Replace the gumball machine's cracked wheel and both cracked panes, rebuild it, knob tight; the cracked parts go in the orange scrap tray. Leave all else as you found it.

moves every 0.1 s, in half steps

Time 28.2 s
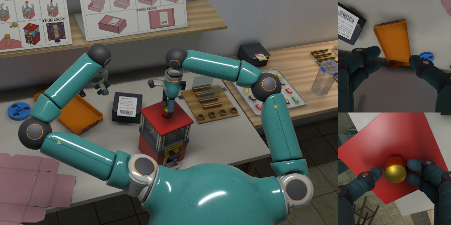C544 R532758524500600500503500600035t500473645i512525646m488525646e603703503 L462749528484594530415502447040t500529645i512472646m488472646e433726454

R498500501500606500500
R500502500500608500500e501502502
R500500500500606500500
R500500500500606500500
R498498501502606499500
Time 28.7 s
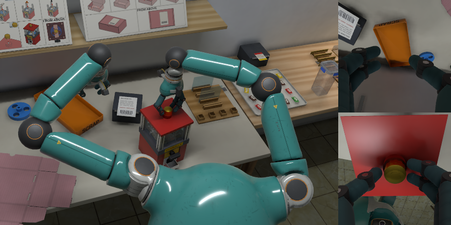C544 R532758524500600500580500559035t500473645i512525646m488525646e602703502 L462749528484594530415502447040t500529645i512472646m488472646e433725454

R500500500500596500500
R500500500500580500500
R501500502500552500500e497488490
R500500500500522500500
hold
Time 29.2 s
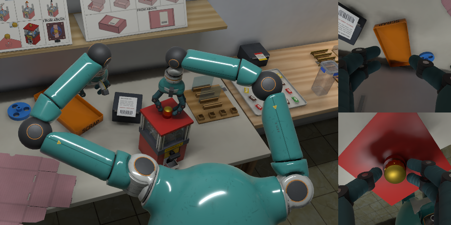C544 R532758524500600500600500492035t500473645i512525646m488525646e602700500 L462749528484594530415502447040t500529645i512472646m488472646e433725454

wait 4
R498502501
hold
hold
hold
R500500500500498500500t500505500i500496500m500495500
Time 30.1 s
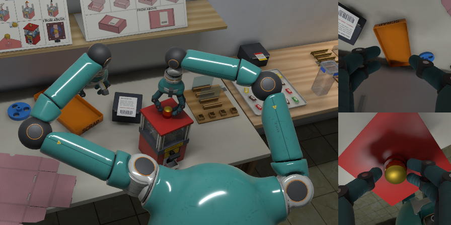C544 R531758524500600500600500493035t500473645i512525646m488525646e601700500 L462749528484594530415502447040t500529645i512472646m488472646e433725454

R499500498500494500500
R499500498500490500500i500496500
R499500498500482500500t500505500i500496500m500495500
R499500498500460500500t500505500i500496500m500495500
R499500498500436500500i500501500m500495500
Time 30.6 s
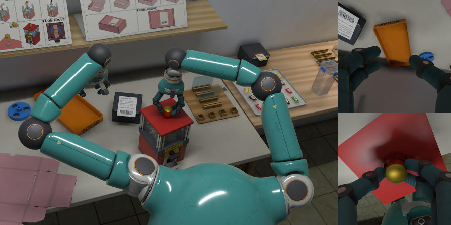C544 R531758524500600500599500517023t500480646i512522647m488519647e602701501 L462749528484594530415502447040t500529645i512472646m488472646e433725454

R500500500500416500500t500502499i500497499m500498499e504514511
R500500500500402500500t500508497i500493498m500494498
R500500500500396500500t500510496i500490497m500492497
R500500500500396500500e504518511
R501500502500398500500m500491497
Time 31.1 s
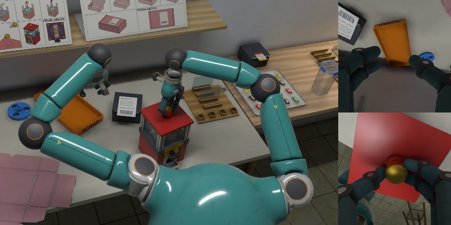C544 R532758524500600500545500589021t500481645i512520646m488518646e603706504 L462749528484594530415502447040t500529645i512472646m488472646e433725454

R501500502500396500500t500511496m500491497
R500498500498396501500t500513495i500491497m500490496e501516511
R500498500498396501500
R498498501500396500500t500515494i500489497m500489496
R498498501500396500500e499514507
